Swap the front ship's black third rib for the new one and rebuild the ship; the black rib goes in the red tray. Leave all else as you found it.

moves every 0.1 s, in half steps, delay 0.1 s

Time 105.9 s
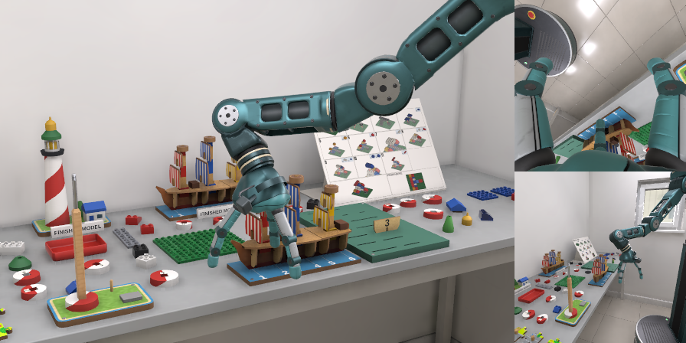C514 R503607529500600500433500574148t500416653i573542653m427542653e553532526

hold
R489498494501494503500t500506500i495497500m505497500
R474494484503484508500t500512500i490494500m510494500
R462492478504476513500t500511500i490494500m510494500
R455490474506470514500t500509500i491495500m509495500
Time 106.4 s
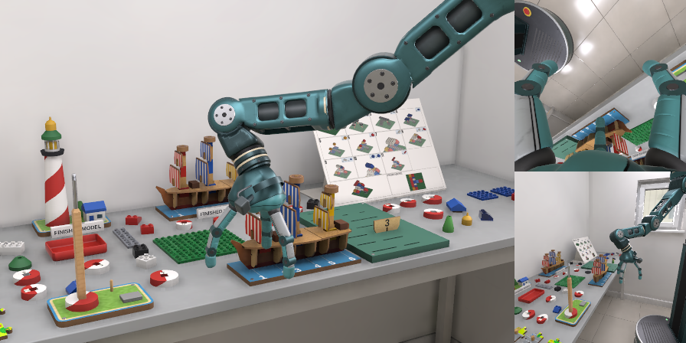C514 R500606527496600501428496569133t500425653i565537653m435538653e552531525

R455490474507466517500t500506500i491495500m509495500
R456488477507464517500t500505500i491495500m509495500
R459488479507466517500t500505500i491495500m509495500
R459484479509466518500t500507500i491495500m509495500
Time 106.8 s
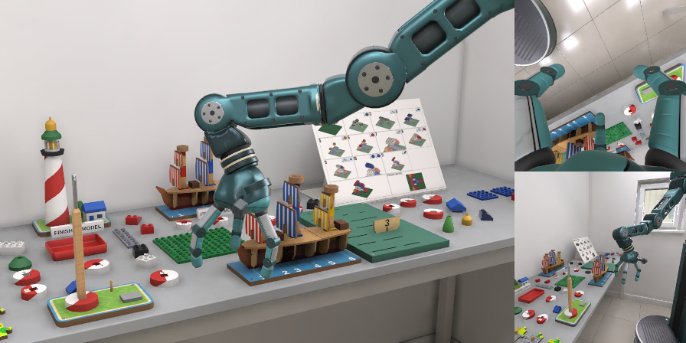C514 R490604522484599503414484549111t500433653i554531653m446531653e548528521

R462484478509466518500t500508500i490494500m510494500
R466484478509466518500t500508500i490494500m510494500
R468482479509466518500t500508500i490494500m510494500
R468480479509466518500t500508500i490494500m510494500
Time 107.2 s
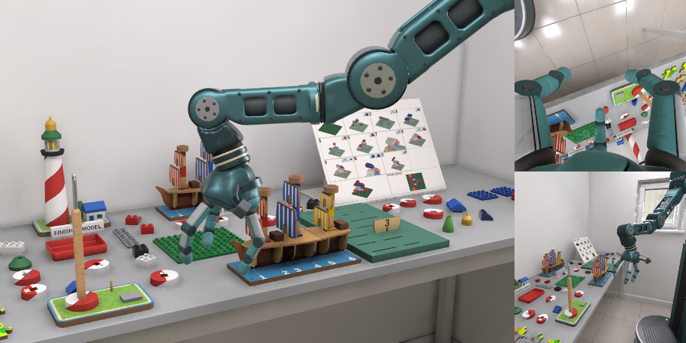C514 R482601517470595503408470526087t500443653i543525653m457525653e547528516

R471476478509466518500t500508500i489494500m511494500
R473474479509466518500t500510500i490494500m510494500
R475472478509466518500t500512500i495497500m505497500
R478470477509466518500t500512500i496498500m504498500
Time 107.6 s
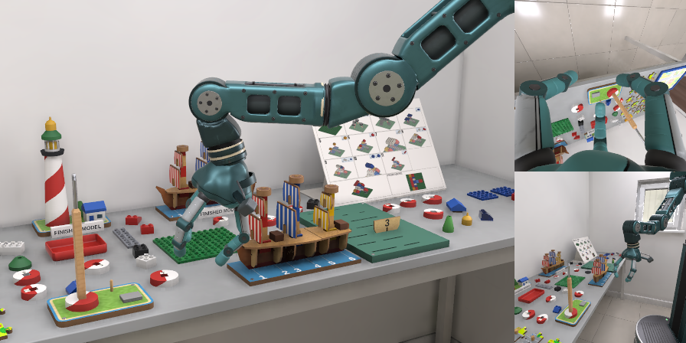C514 R475596513458591500409458500061t500454653i530518653m470518653e549530512

R481466476509466518500t500502499i497498499m503498499
R482462475509468518500t500508498i488493496m512493496
R483460473507468517500t500504500i499500500m501500500
R485458472507466517500
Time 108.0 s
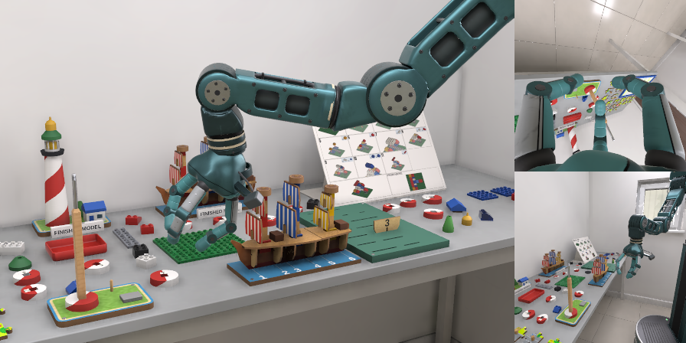C514 R471588507447585494418447476043t500464652i523513651m477513651e553533510

R486454470508466520500t500502500i501500500m499500500
R489450469508468520500t500502500i503502500m497502500
R491442466506468519500i502501500m498501500
R493438462506466519500
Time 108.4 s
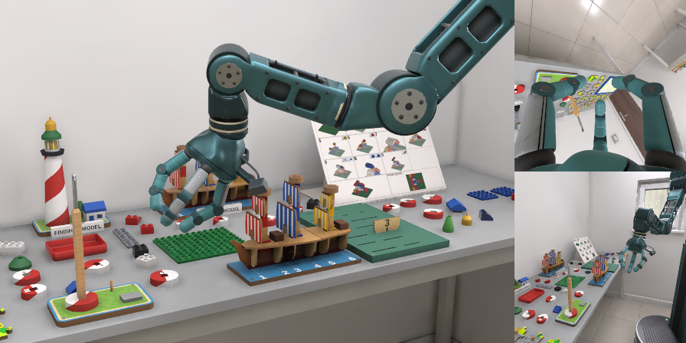C514 R468578501439577484435439455045t500468652i526515652m474515652e556536507

R493442465505472516500
R495450470505480512500
R497468480503488506500
R497486492
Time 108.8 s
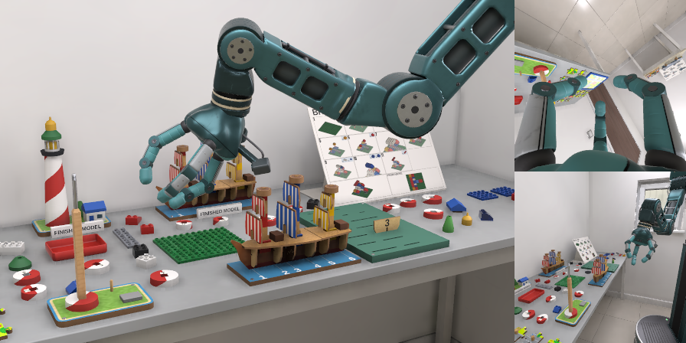C514 R467566494435572475451435442047t500468652i528516652m472516652e557537505

hold
hold
hold
B500500497
B500500487
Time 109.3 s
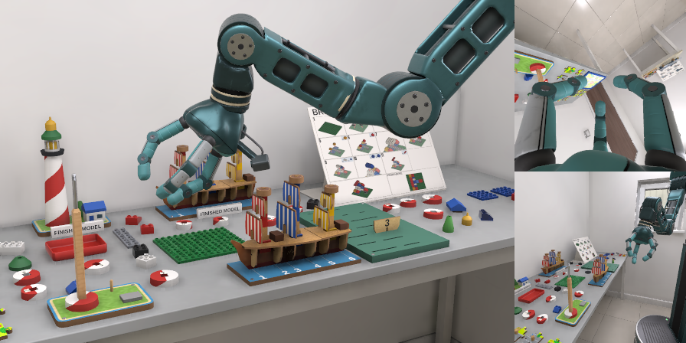C514 R466565493435572475451435441047t500468652i528516652m472516652e557536505

B500500474
R501500503 B500500460
B500500449
R502500505 B500500440
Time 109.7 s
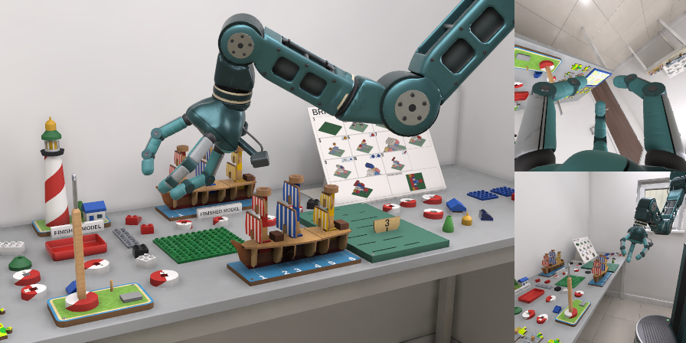C514 R467565503433572479448435445047t500468652i528516652m472516652e557536509

B500500432
B500500426
B500500422
B500500421
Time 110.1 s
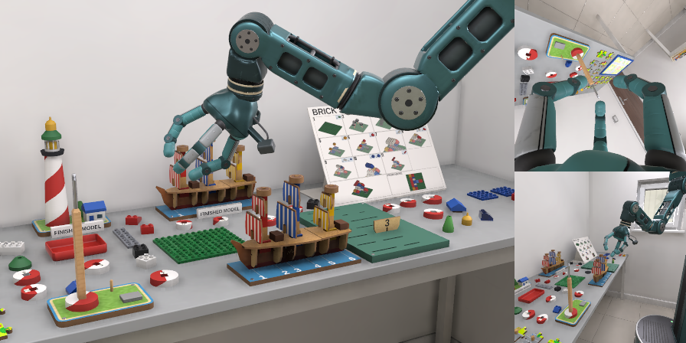C514 R471565534431572492438435456047t500468652i528516652m472516652e561536522

R500500502 B500500421
B500500424
B500500430
B500500439
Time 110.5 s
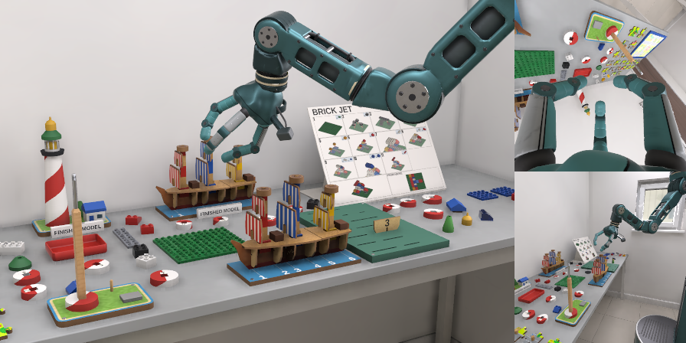C514 R484566568431572508430435471047t500468652i528516652m472516652e569536536

R500498498 B500500447
B500500458
B500500470
R498500498 B500500484
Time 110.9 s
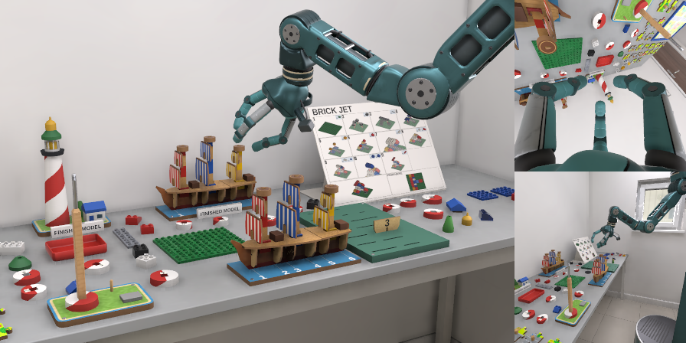C514 R497565589433572519426435483047t500468652i528516652m472516652e576536544

R497500496 B502500496
B510500505
B523500511
B536501517
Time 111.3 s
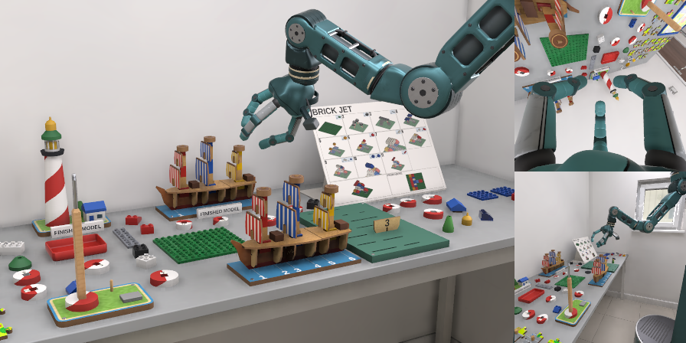C514 R499565593433571521426435484047t500468652i528516652m472516652e577536546

B547501522
R498506511 B555501525
B562502527
B566502531
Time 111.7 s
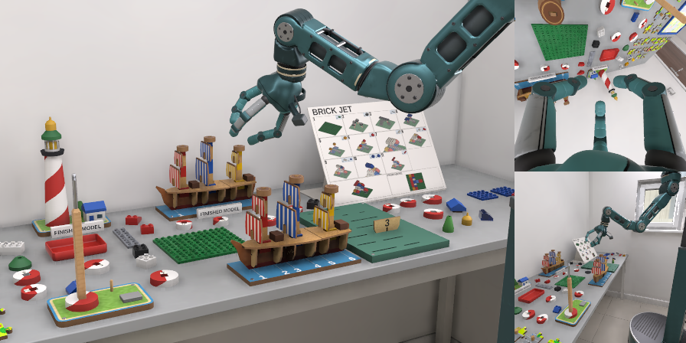C514 R492565604432572517427435480047t500468652i528516652m472516652e572536562

B567502530
B565502529
B561502527
B554501524
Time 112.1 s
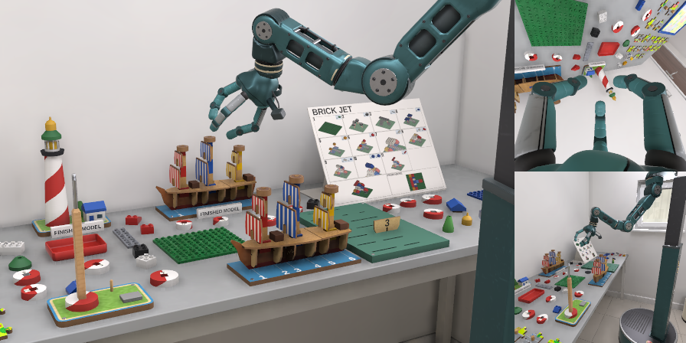C514 R478565621431572510429435473047t500468652i528516652m472516652e562536589

B545501519
B534501515
R502496494 B522500510
R504496494
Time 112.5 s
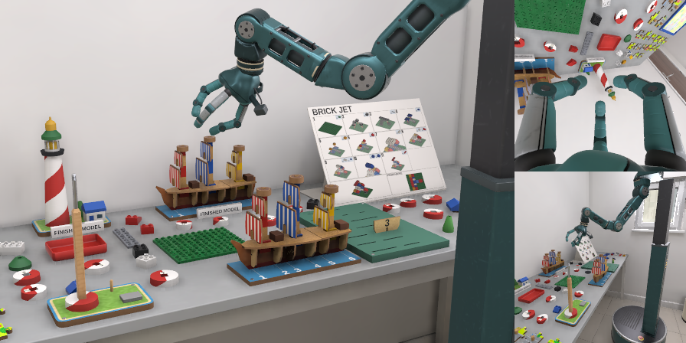C514 R471566631431572506430435470047t500468652i528516652m472516652e557536600

hold
hold
hold
hold
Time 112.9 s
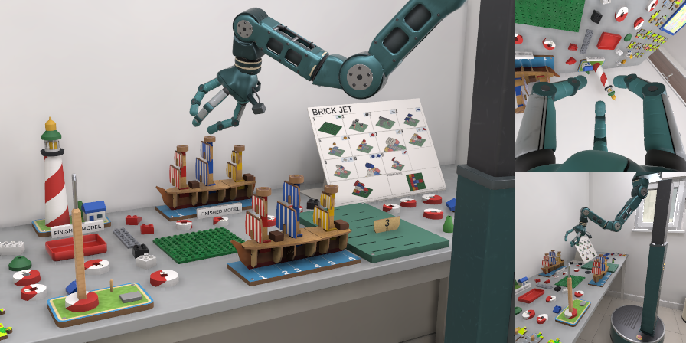C514 R470565631430572506431435469047t500468652i528516652m472516652e556536602

hold
R508518500502492496500
R520532494506482490500
R526538489510474486500
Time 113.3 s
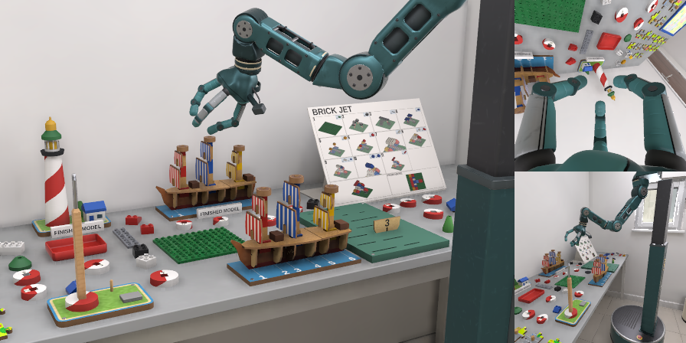C514 R471567631431572505431436467047t500468652i528516652m472516652e557537602

R526536489510472484500
R524534487510470482500
R522530487512468480500
R522526485512468480500
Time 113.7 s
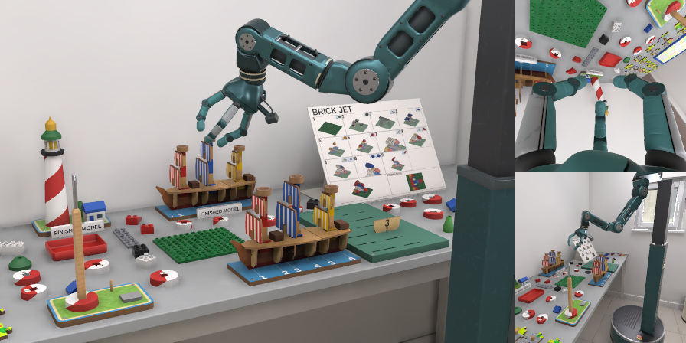C514 R476574628439579498432447449047t500468652i528516652m472516652e559539601

R524522481512468480500
R525518477512468480500
R525516475512468480500
R525512473512470480500
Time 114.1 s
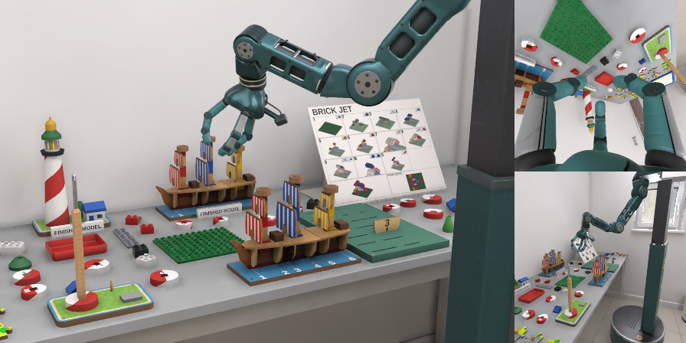C514 R482580625453588492440462430047t500468652i528516652m472516652e559540598

R525512473512470482500
R525510469510468482500
R527512467510468480500
R529510461512470480500
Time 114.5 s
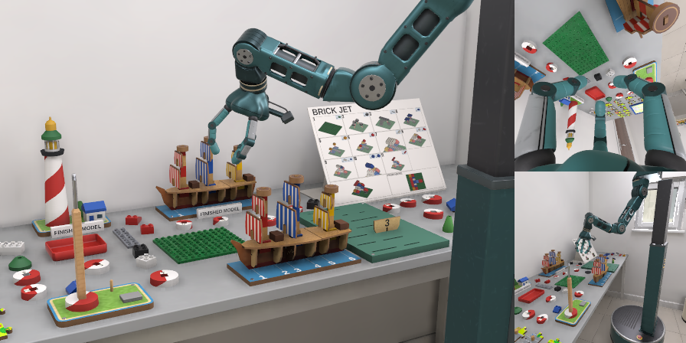C514 R487582618467594491454476415047t500468652i528516652m472516652e560541594

R531512459512470480500
R535514455510468480500
R537520453510468480500
R539528451510468480500
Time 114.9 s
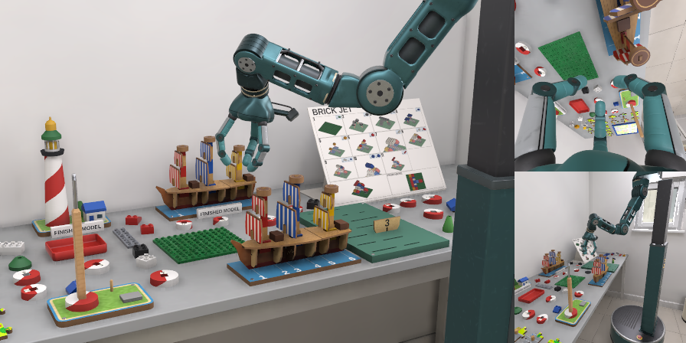C514 R494585610483598494472489405047t500468652i528516652m472516652e563543589

R541536451510470480500
R535536459508476484500
R527530471506482488500
R514518484
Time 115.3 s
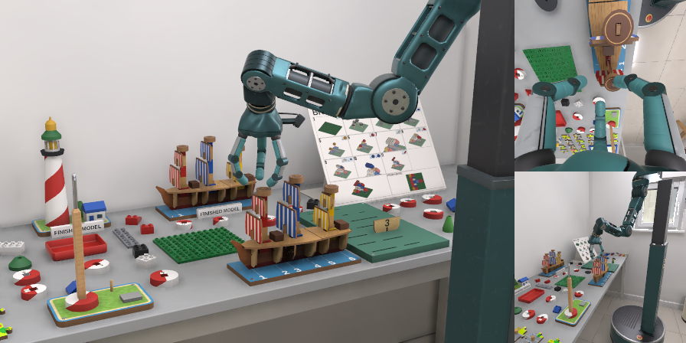C514 R503592600498600499493499400047t500468652i527516652m472516652e569546583

R506512496
Ri505503503
hold
R500508500500500500500i507504504
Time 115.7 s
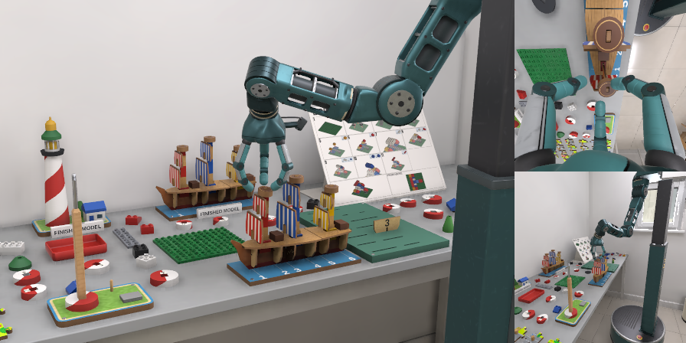C514 R505593598500600500496500400044t500468652i524514650m472516652e569547583

Ri508505504
Ri509505504
Ri510506505
Ri511506505
hold
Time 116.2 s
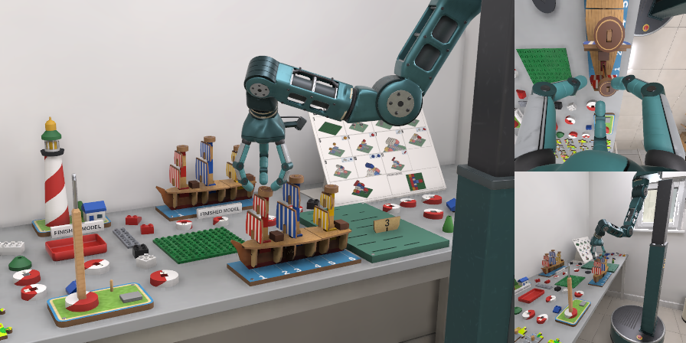C514 R505594598501600500497500400050t500468652i531518654m472516652e569547583

Ri500500499
Ri495497498
R500494500i495497498
R498488498
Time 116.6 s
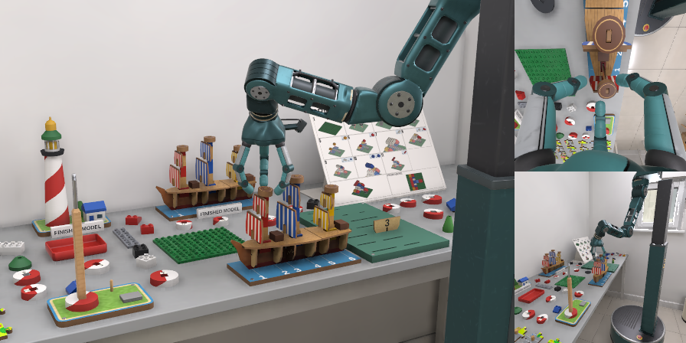C514 R505594598500600500496500400049t500468652i530517653m472516652e569547583

R496486492
R494490484
R494496484
R496500490
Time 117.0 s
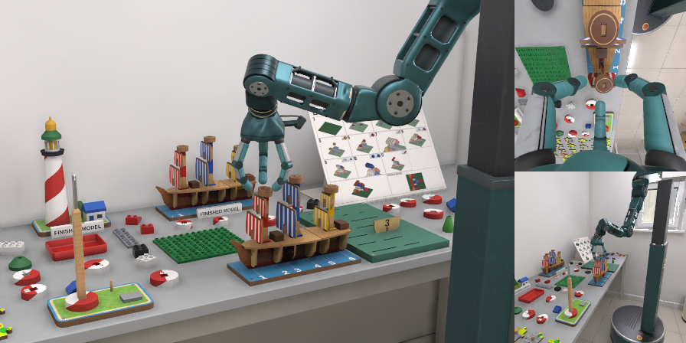C514 R504592596500600500496500400048t500468652i529516653m472516652e569546582

hold
hold
hold
hold
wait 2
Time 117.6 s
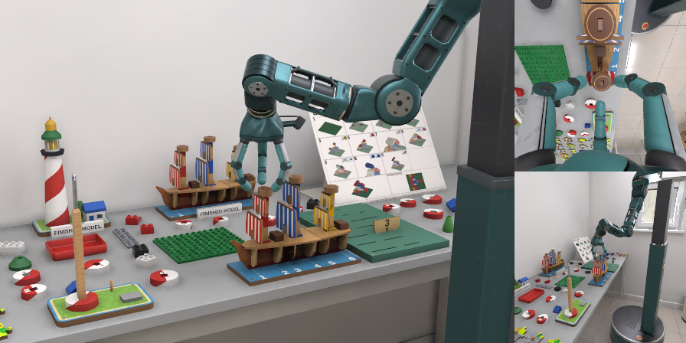C514 R504592595500600500496500400048t500468652i528516653m472516652e568546581

R502496500t500505500i495497500m504498500
R504492500t500511500i490494500m509495500
R504492502t500512500i489494500m510494500
R506496502t500512500i489493500m510494500
R508500502t500511500i490494499m510494500
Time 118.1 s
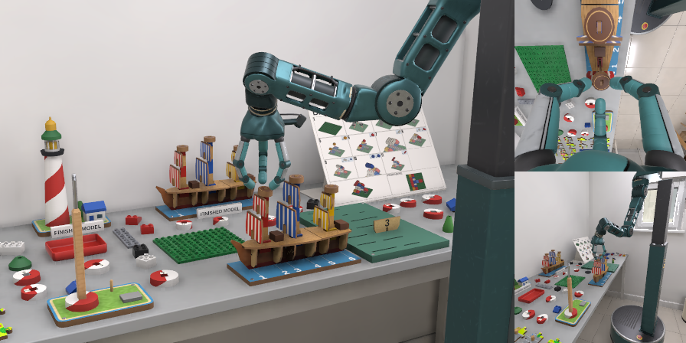C514 R504591596500600500496500400027t500479653i519511653m481511652e569546582

R508500500t500504498i494497497m505497498
R506498500t500512494i484491491m515491492
R504500500t500502500i498499500m503498500
Rt500506498i493496497m507496497
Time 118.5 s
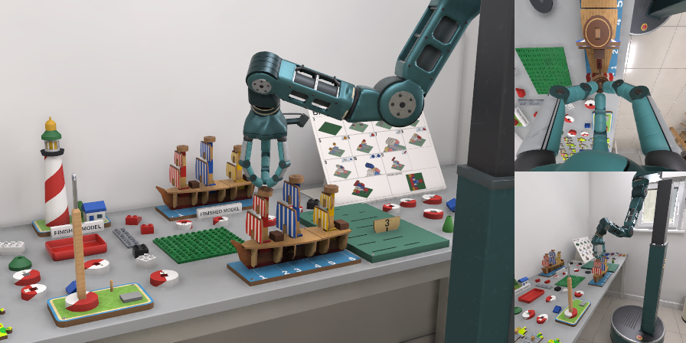C514 R506591596500600500496500400006t500489650i509505650m490506650e570547582

R502500502t500507497i491495495m509495495
Rt500499501i501500501m500500501
Rt500498501i501501501m499500501
Rt500497502i504502503m497502503
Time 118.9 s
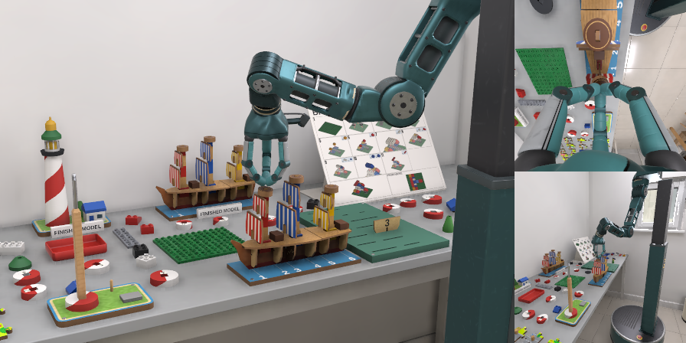C514 R506591596500600500496500400001t500491651i507504650m492504650e570547582

hold
R500502498
R500504500
R500506500
R500506500
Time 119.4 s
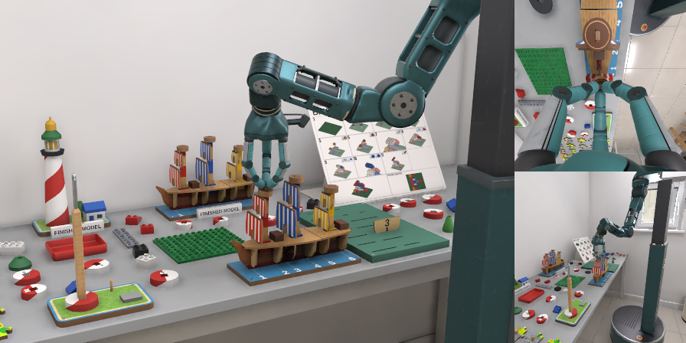C514 R506591596500600500496500400007t500488652i510506652m490506653e570547582

R500506500
R500506500
R502506500
R502508500
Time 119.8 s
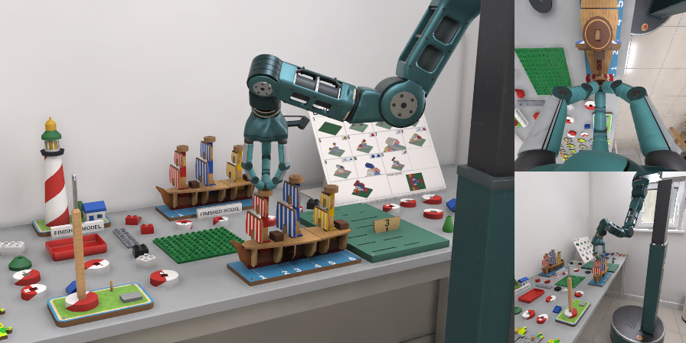C514 R506592596500600500496500400006t500488652i510506652m490506652e570547582

hold
R502510500
Rm499501500
hold
R502510500t500499501
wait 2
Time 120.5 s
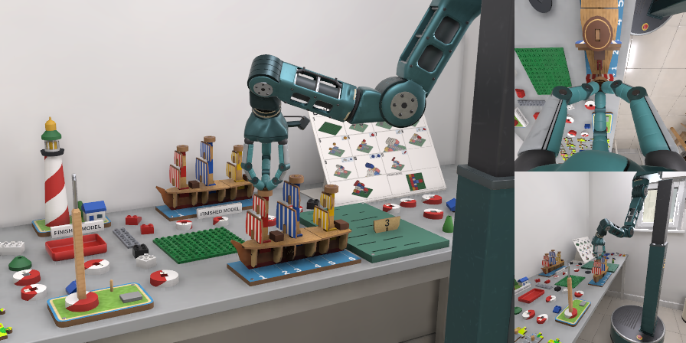C514 R506592596499600500496500400006t500489652i510506652m490506652e570547582

R502504500m499501501
R502498500t500494501i505503501m496502501
R500494500t500487501i511506501m490506501
R500492500t500481500i513508500m486508500
Rt500484500i514508500m486508500
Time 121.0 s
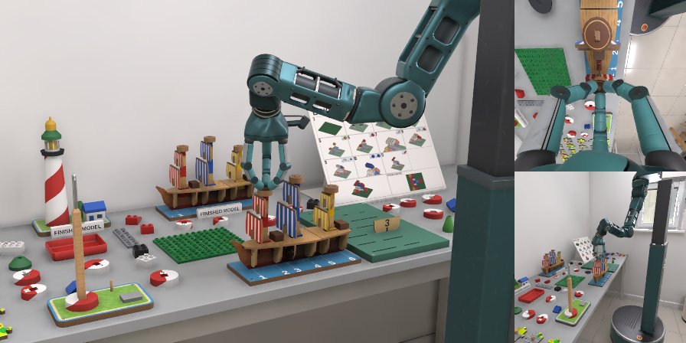C514 R506592596500600500496500400016t500483653i514508652m486508653e570547582

R498496500i510506500m490506500
R496498500500500502500
R494500498
hold
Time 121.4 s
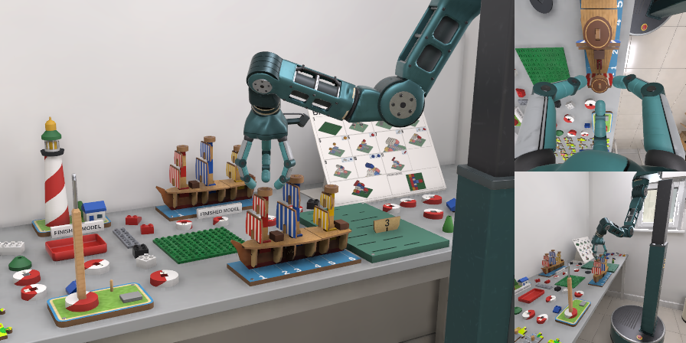C514 R506591596500600500496500400047t500468653i527516652m473516653e570547582

R494500498502500500500
R494500498
hold
R498500498
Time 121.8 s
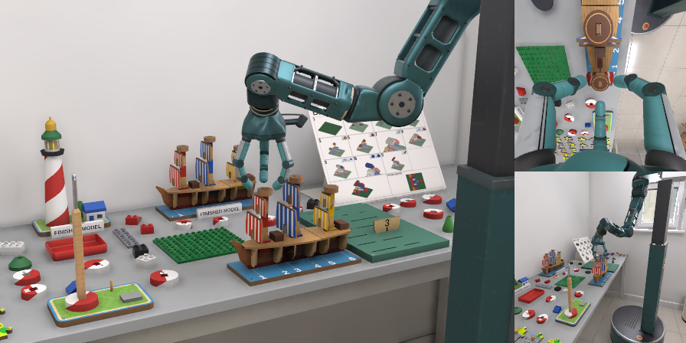C514 R505591595499600501496501400048t500467653i528516653m472516653e569547581

hold
hold
hold
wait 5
R498514500
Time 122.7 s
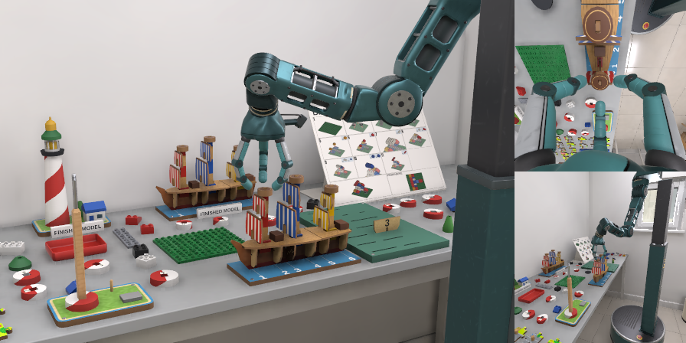C514 R504591595499600501496501400048t500467653i528516653m472516653e569546581

R496532500502502498500t500504500i497499500m503498500
R498548500t500506500i496497500m505497500
R500554500t500506500
R502550500t500504500i496497500m504498500
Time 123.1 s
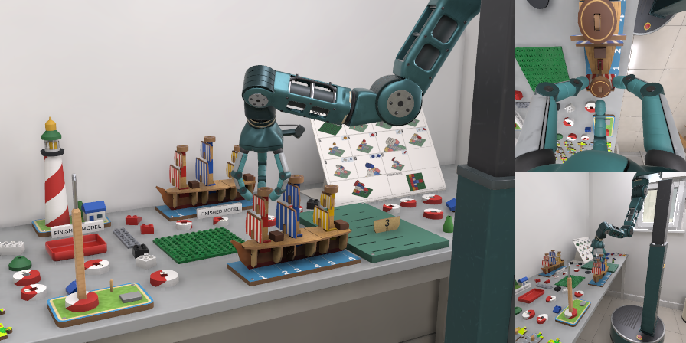C514 R504600595500600502495502400039t500473653i525514653m476514653e569546581

R500536502t500506498i493496497m507496497
R500520502t500503500i498499500m502499500
R500510500t500505500i497498500m503498500
Ri498499501m502499501
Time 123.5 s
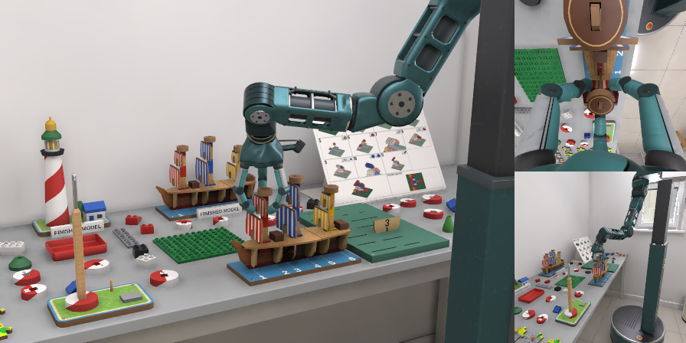C514 R504605595500600502495502400030t500478652i521512652m480512652e569546581

Rt500505500i497498500m503498500
Rt500505500i497498500m504498500
Rt500505500i496498500m504498500
Rt500505500m504498500
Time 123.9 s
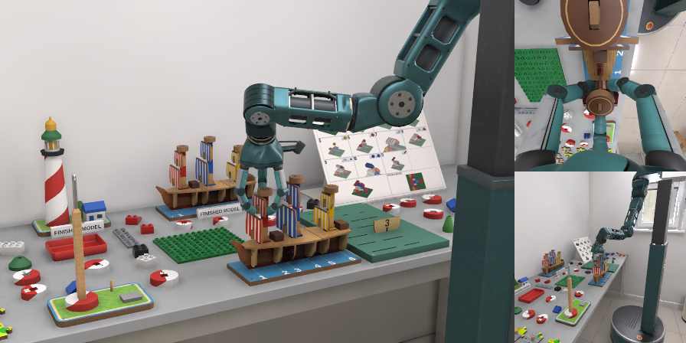C514 R504605595500600502495502400019t500484652i517510652m484509652e569546581

Rt500505500i496498500m501499500
Rt500505500i496498500m499500500
Rt500505500i496498500
Rt500499500i496498500
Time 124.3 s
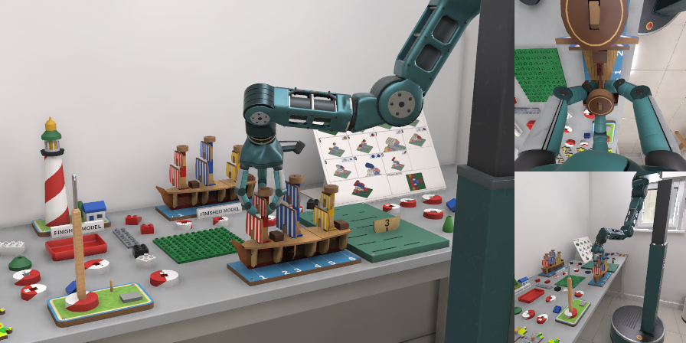C514 R504605595500600502495502400013t500490653i513507652m484509653e569546581

Ri496498500
Ri496498500
Ri496498500
Ri495497500
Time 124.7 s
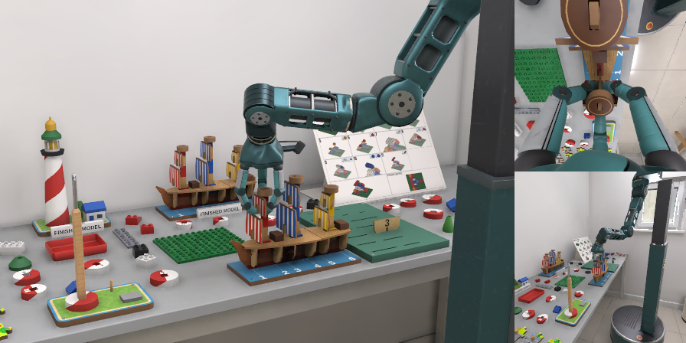C514 R504605595500600502495502400011t500488653i509505653m483510653e569546581

Ri497498500
Rt500510495i489494492m512493494
Rt500517491i481489485m521488488
Rt500520489i478487482m524486485
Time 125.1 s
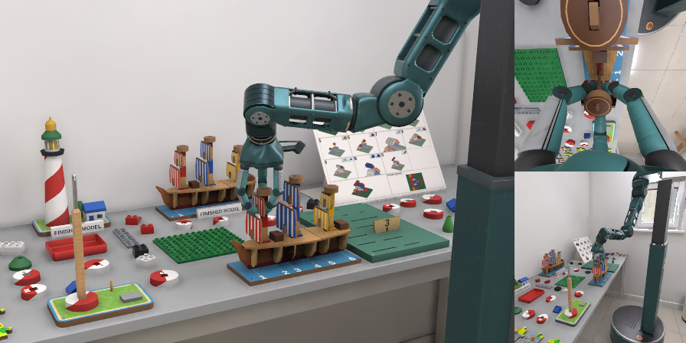C514 R504605595500600502495502400008t500489652i506504652m485509652e569546581

Rt500518489
hold
Rm522487486
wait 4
R500496500
hold
hold
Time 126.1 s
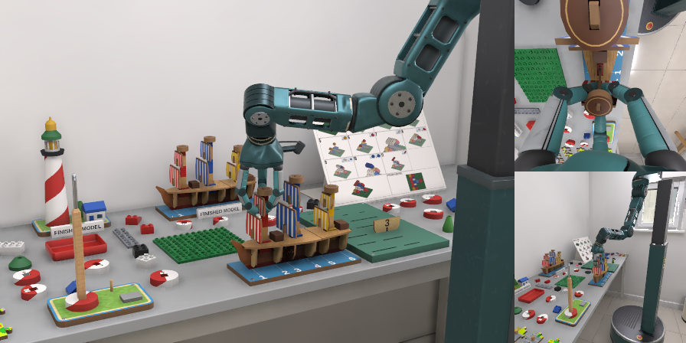C514 R504605595500600502495502400006t500490651i506504652m486508652e569547581

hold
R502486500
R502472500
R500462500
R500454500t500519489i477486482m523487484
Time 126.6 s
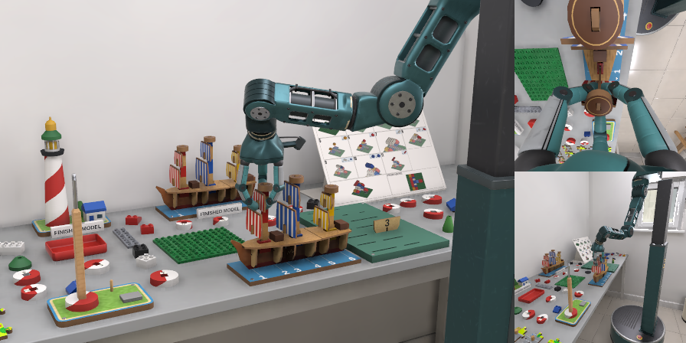C514 R504601595500600502495502400006t500490651i506504652m486508652e569547581

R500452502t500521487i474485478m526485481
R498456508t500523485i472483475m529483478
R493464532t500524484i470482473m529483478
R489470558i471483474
